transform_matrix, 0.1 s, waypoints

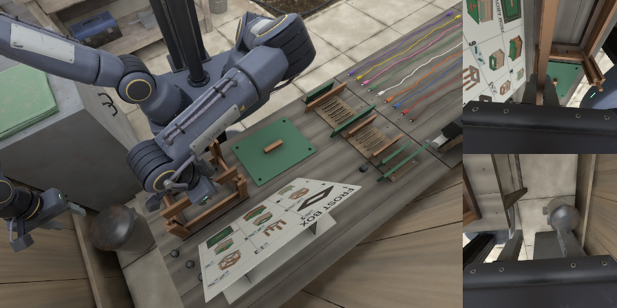R 340 -501 200, 0 0 -100, 17 -99 0, 56. L 432 -101 247, -6 34 -94, -99 -17 0, 8. Base. Camera 646 -93 777, -46 11 -88, 39 92 -9
right matrix: 0.985 0.170 0.000 0.340 0.170 -0.985 0.000 -0.501 0.000 0.000 -1.000 0.200; gripper: 0.056
left matrix: 0.155 -0.986 -0.060 0.432 -0.925 -0.166 0.342 -0.101 -0.347 0.002 -0.938 0.247; gripper: 0.008
base: 0.000 0.000 0.000

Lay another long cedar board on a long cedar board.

right matrix: 0.986 0.165 -0.003 0.340 0.165 -0.986 0.006 -0.501 -0.002 -0.007 -1.000 0.200
left matrix: 0.151 -0.987 -0.062 0.432 -0.929 -0.163 0.332 -0.106 -0.337 0.008 -0.941 0.240; gripper: 0.000
